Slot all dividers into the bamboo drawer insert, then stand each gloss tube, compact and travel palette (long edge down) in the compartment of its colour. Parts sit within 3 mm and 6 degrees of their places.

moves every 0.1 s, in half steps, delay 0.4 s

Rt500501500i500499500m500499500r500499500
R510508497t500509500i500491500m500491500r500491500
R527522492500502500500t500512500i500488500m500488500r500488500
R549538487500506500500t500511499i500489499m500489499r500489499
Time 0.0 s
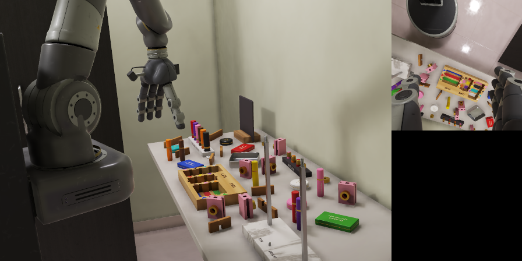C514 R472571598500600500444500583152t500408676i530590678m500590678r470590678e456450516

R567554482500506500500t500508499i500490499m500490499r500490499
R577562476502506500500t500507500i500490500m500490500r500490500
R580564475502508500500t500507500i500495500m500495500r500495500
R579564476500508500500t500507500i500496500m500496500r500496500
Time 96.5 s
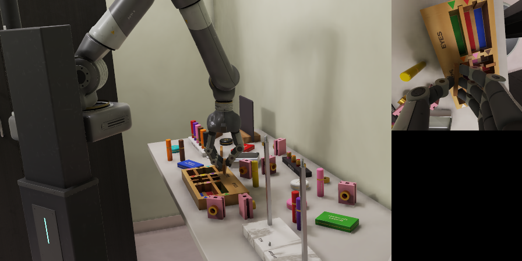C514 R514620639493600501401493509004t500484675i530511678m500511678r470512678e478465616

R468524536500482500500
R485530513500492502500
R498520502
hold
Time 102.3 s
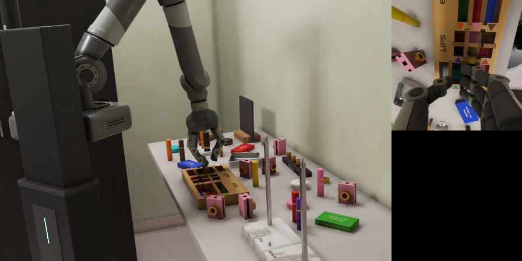C514 R502623657509600501402509480014t500480676i530518678m500518678r470518678e470461638

R502512500502500500500m500501500
R502514500
R500514500
R500514500m500502500
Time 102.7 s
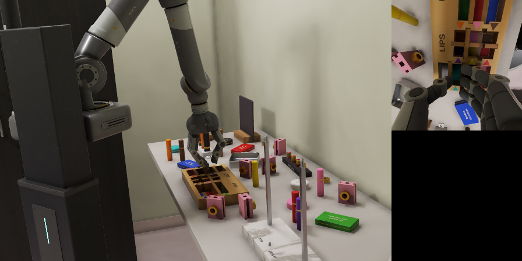C514 R502625657509600502403509479014t500480676i530517678m500517678r470517678e472462638

R500512500i500501501m500502501r500501501
hold
Ri500502501
Rr500501500
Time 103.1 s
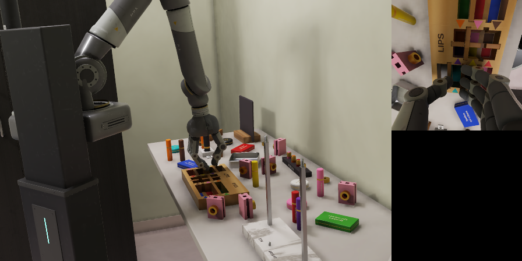C514 R502627657508600502403509479014t500480676i530517678m500517678r470517678e473464639

hold
R500504500
R500508500
R502510500498502498500
R502510500
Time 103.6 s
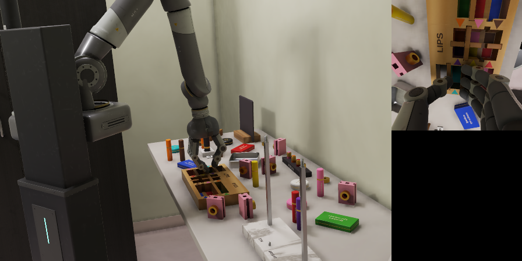C514 R502629657508600502403509479015t500480676i530518678m500518678r470518678e474465640

R502514500
hold
R502512500500500500500m500502501r500501501
hold
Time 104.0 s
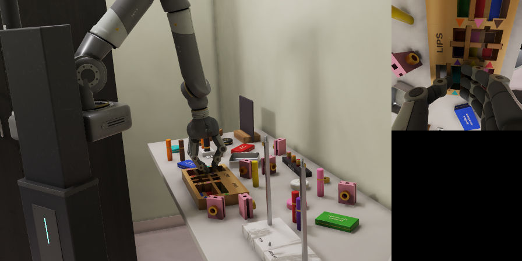C514 R502630657509600502402509480015t500480676i530518678m500518678r470518678e474465642

hold
R502502500i500504502m500503502r500502502
R502490500m500504502
R500482500i500504501r500502501
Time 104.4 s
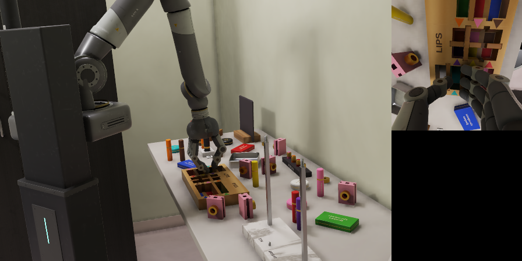C514 R502630657508600501402509480014t500480676i530517677m500517677r470517677e474466642

R500478500i500500499m500500499r500500499
R500486500i500499499
Ri500498499m500498499
hold
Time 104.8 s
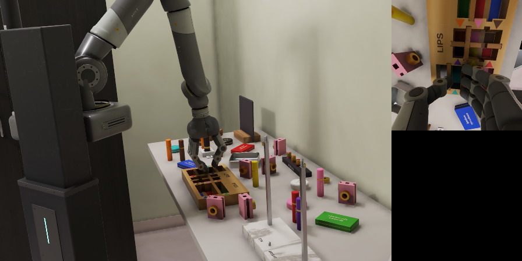C514 R502628657509600501402509480016t500480676i530520679m500520679r470519679e474465641

hold
Rt500499500i500500501m500500501
Rt500489504i500514504m500510503r500514504
Rt500466508i500548506m500533507r500548506
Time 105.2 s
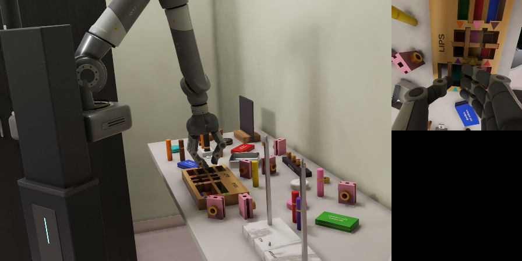C514 R502626657509600501402509480015t500480676i530519678m500518678r470519678e472463639

Rt500442504i500580494m500554503r500581495
Rt500441498i500587478m500560497r500588478
Rt500453492i500555479m500544493r500562474
Rt500474493i500526485
Rt500487495i500515489r500511490
Rt500494498r500508493
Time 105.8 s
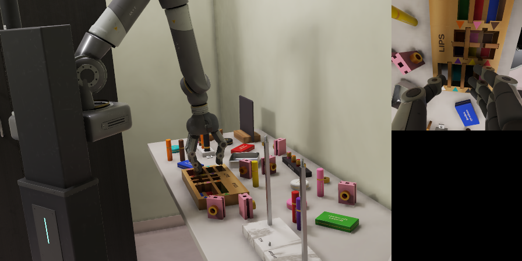C514 R502626657509600501402509480069t500454683i530560685m500546685r470560685e472463639

R500496500t500501499m500496500r500506494
R502480500500502500500t500511500m500488500
R502462504500504500500m500488500r500502498
R503450520500514502500t500511499m500489499
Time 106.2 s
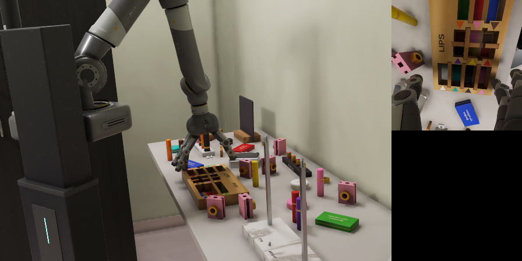C514 R502626657509600501402509480152t500411677i530615664m500589679r470618663e472463639

R506448536500526502500t500508499m500489499
R509468547500532502500t500507500m500489500
R509490549500534502500t500506500m500488500
R511498549500536502500t500507500m500487500
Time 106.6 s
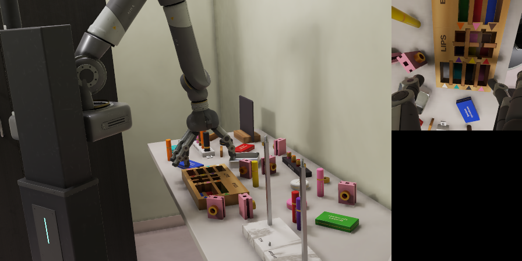C514 R502622658509600501402509481139t500417677i530624657m500579679r470624657e469460636

R509498549500536502500t500507499m500488500
R509496549502534502500t500508499m500488500
R509496549502534502500t500508499m500494500
R509498549502534502500t500509500m500495500
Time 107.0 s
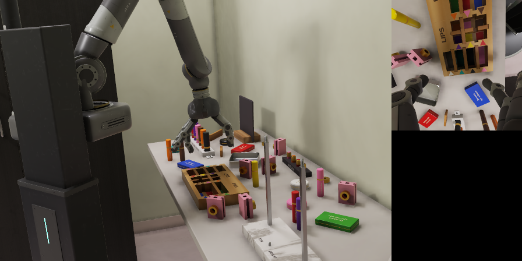C514 R504614667508600499400508505118t500426676i530624657m500567678r470625657e465457638

R509498549502534502500t500509500
R509496547500536502500t500510500
R511496547500536502500t500500501m500496500
R509498549502534502500t500505500i500496503m500486499r500495504
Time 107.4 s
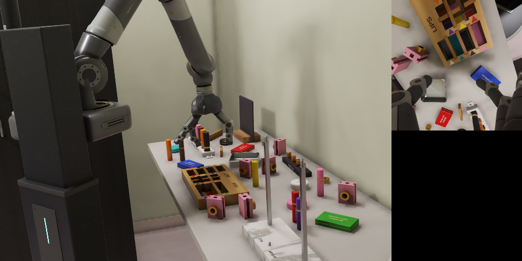C514 R506613678506600498405506532096t500434676i530624657m500553678r470625657e465459644

R509498549502534502500t500503500i500500499m500500501r500500499
R509498547502534500500i500501499m500503501r500501499
R509496549502534500500t500501500m500505500
R509496549502534502500t500502500m500504500e494514532
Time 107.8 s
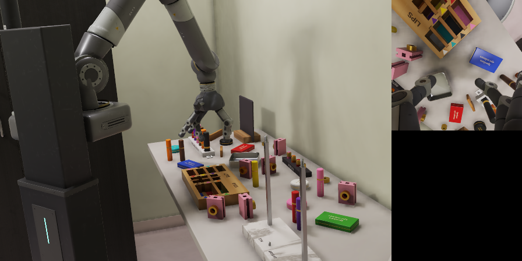C514 R508613689503600497418504557085t500443676i530624657m500551678r470625657e466462651

R511498547504534500500t500502500
R511498549504536500500m500502500
R509496549502536500500
R509496547502534500500
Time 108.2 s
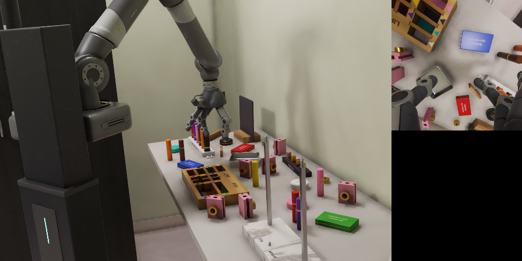C514 R510612700501600498437503577081t500445676i530624657m500549679r470625657e466466657

R509496549502534500500
R509498547502534500500
R509502549504534500500
R509516547504534500500
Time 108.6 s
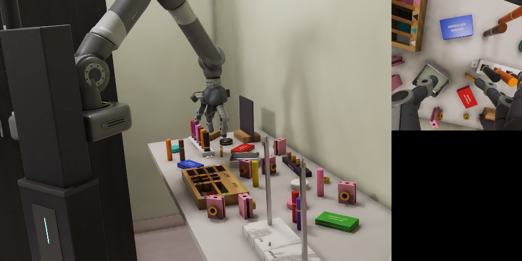C514 R513612710500600499461501592081t500446676i530625657m500551678r470625656e465469664

R508534541502532500500
R506556532502522500500
R505570520502514498500
R502564508
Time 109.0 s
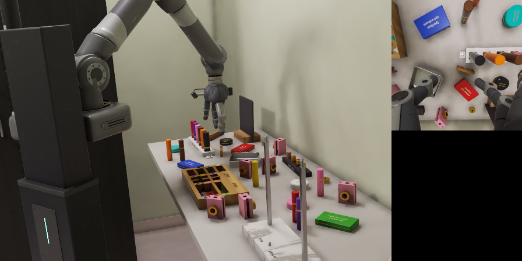C514 R515611720500600500483500599081t500446676i530625657m500551678r470625656e464474671

R500546504502502500500
R500524502
hold
hold
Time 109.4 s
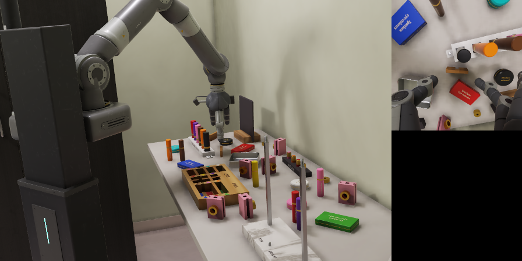C514 R516621728500600502505498600081t500446676i530625657m500551678r470625656e467483679

hold
R498512498500500498500
R496526496
R496530498
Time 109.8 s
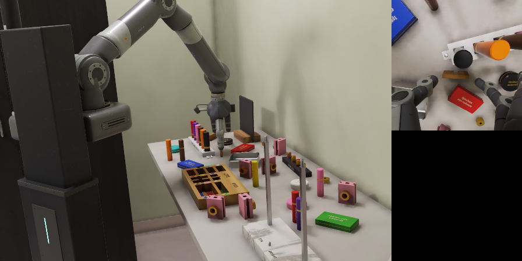C514 R516629729500600502507498600081t500446676i530625657m500551678r470625656e469488680

R498526500
R500516498
hold
hold
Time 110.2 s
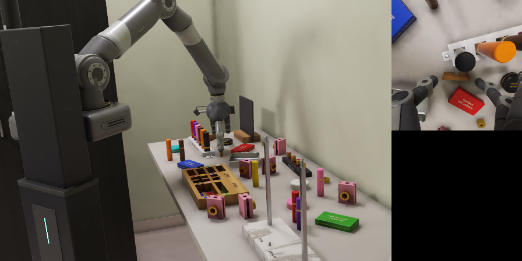C514 R516632729500600502507498600081t500446676i530625657m500551678r470625656e469489681

Rt500504500m500496500
Rt500512500m500488500
Rt500512500
Rt500504500i500499501m500495500r500499501
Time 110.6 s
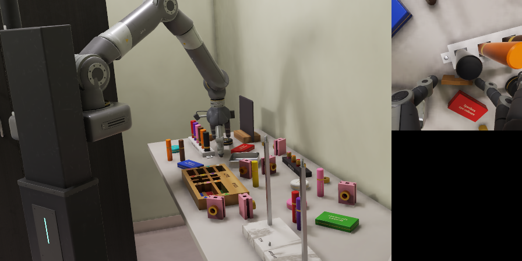C514 R516636729500600502507498600081t500446676i530625657m500551678r470625656e470491682

Rt500508499i500494505m500488498r500494505
Rt500513498i500493506m500479495r500493506
Rt500515497i500492506m500477494r500493506
Rt500517497i500492506m500477495r500492506
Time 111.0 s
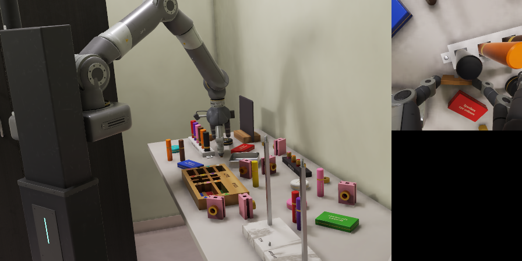C514 R516636729501600502507498600065t500454676i530625657m500543678r470625656e470491682

Ri500492506r500492506
Ri500492505r500492506
Ri500492505m500477495r500492505
R500496500i500492505r500492505
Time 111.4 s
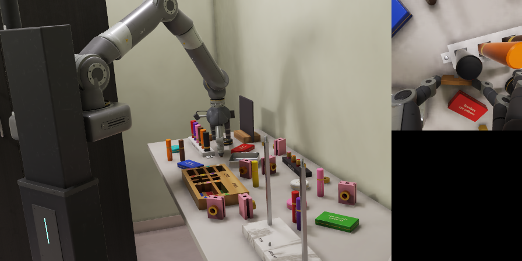C514 R516636729501600502507498600063t500455676i530617663m500541678r470618662e470491682

R500480500i500492505r500492505
R498458498i500492505r500492505
R497432490500498500500i500492504r500493504
R495414480
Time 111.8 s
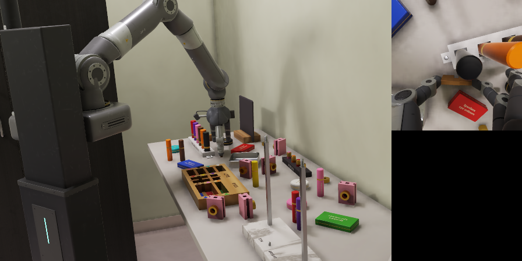C514 R516636729501600502507498600063t500455676i530609669m500541678r470610668e470491682

R490412459498496500500
R485424439498494500500i500497501r500498501
R482446421500494502500
R481466409500494502500
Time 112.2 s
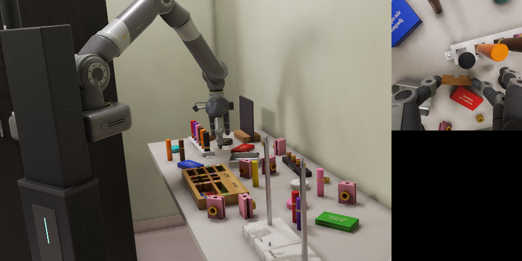C514 R516627728501600503506497600063t500455676i530600674m500541678r470601674e468484679

R480486403498492502500
R476500400498492502500
R476506400498492500500
R478506401498492500500
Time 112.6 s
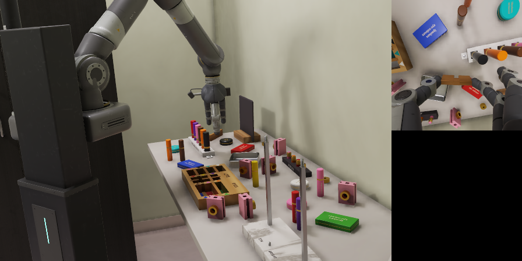C514 R512609712501600503502497600062t500455676i530595676m500541678r470598675e462469667

R478508401500492502500
R478508401500492502500
R478506401498492500500
R478506401498492500500
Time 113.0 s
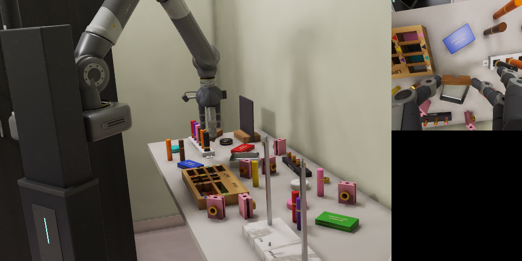C514 R507609690501600503495498600062t500455676i530595676m500541678r470598676e460460655

R478508401498492500500
R478508401498492502500
R478510403500492502500
R479514407500492500500
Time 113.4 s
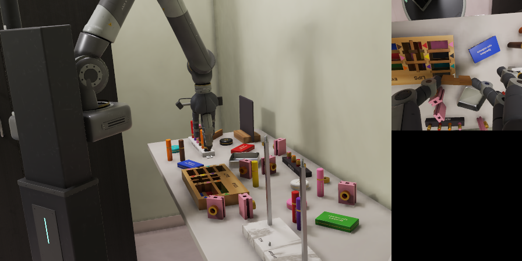C514 R502611668501600503489497599062t500455676i530595676m500541678r470597676e459456643

R480534421498494500500
R485552443498496500500
R494554470
R499544488
